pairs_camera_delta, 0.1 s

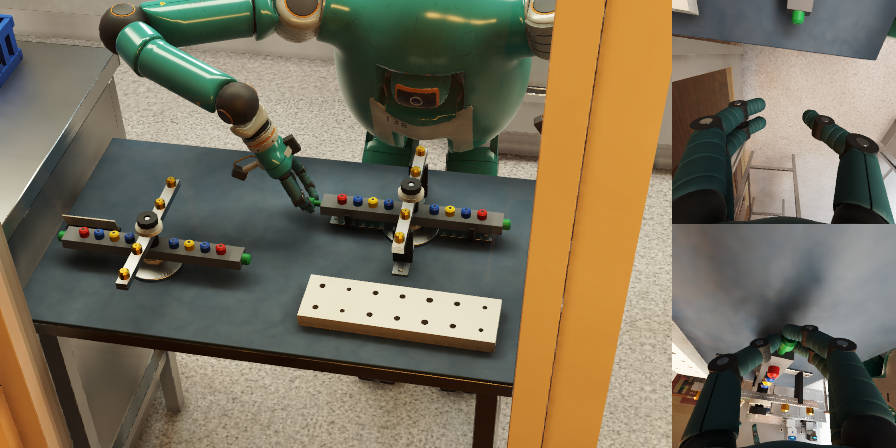R -51 -39 1951, 49 69 53, -11 -56 82, 6, tips 0 -11 144, 12 6 144, -12 17 147. L 399 -68 1789, 4 75 66, 14 -66 74, 40, tips 0 29 145, 12 -28 147, -12 -28 146. Base. Camera 1303, -4 -75 -66

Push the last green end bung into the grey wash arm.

R: position x=-2 y=+0 z=+1 rotation rx=+0.0 ry=+0.2 rz=-0.1 grip=-6 thumb thumb_x=+0 thumb_y=+2 thumb_z=-1 index index_x=+0 index_y=+1 index_z=+1 middle middle_x=+0 middle_y=-7 middle_z=-2 | L: position x=+0 y=+0 z=+0 grip=-1 thumb thumb_x=+0 thumb_y=+0 thumb_z=+0 index index_x=+0 index_y=+0 index_z=+0 middle middle_x=+0 middle_y=+0 middle_z=+0
